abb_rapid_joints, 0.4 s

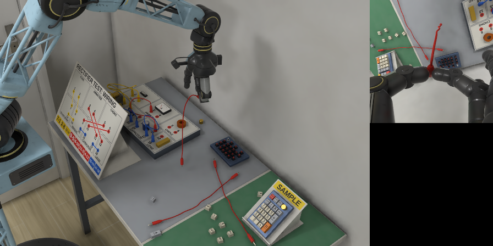R joints 44 28 30 96 -21 63 -68, 667 -270 372, -6 -7 -100, 48 87 -9, 3, tips 0 -16 158, 30 94 176, 0 11 161, -30 94 176. Torso joints 581. Base. Camera -204 -1207 1358, 49 58 -65, 76 -64 1
MoveAbsJ [44.0,28.5,29.9,95.8,-21.1,62.8,-67.8], vmax, fine, tool0;
g_MoveTo 3.4;
Set_thumb [0.0,-15.9,157.6];
Set_index [30.3,94.0,176.3];
Set_middle [0.0,10.8,160.9];
Set_ring [-30.3,93.8,176.4];
Set_torso [581.0];
Set_base [0.0,0.0,0.0];

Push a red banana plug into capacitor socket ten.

g_MoveTo 0.0;
Set_thumb [0.0,-6.9,151.8];
Set_index [30.3,94.1,176.2];
Set_middle [0.0,-2.3,153.6];
Set_ring [-30.3,94.0,176.3];
